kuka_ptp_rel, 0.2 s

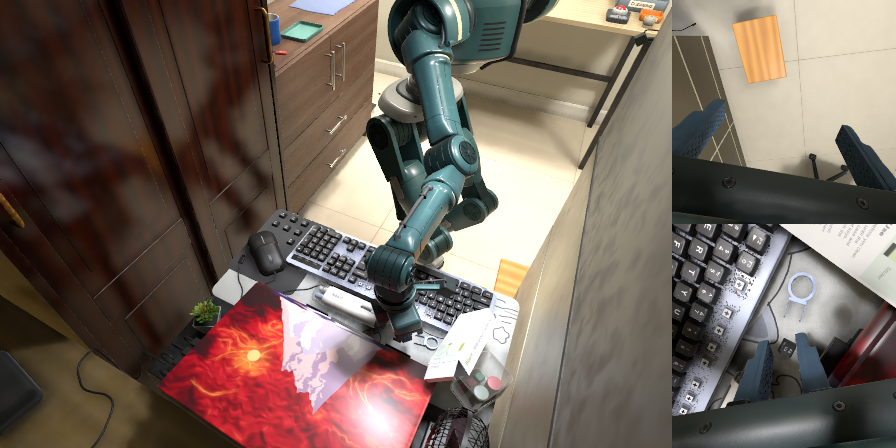R joints 57 26 76 52 -40 -101 47, 400 -626 36, 10 19 -98, 88 -48 0, 24. L joints -43 136 29 109 116 -60 40, 432 279 189, 0 0 -100, 0 100 0, 110. Torso joints 358. Base. Camera 615 -993 753, -51 46 -72, 67 74 0

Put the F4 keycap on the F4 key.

R: PTP_REL {A1 1.24, A2 -1.72, A3 5.34, A4 5.15, A5 0.23, A6 2.01, A7 13.85}
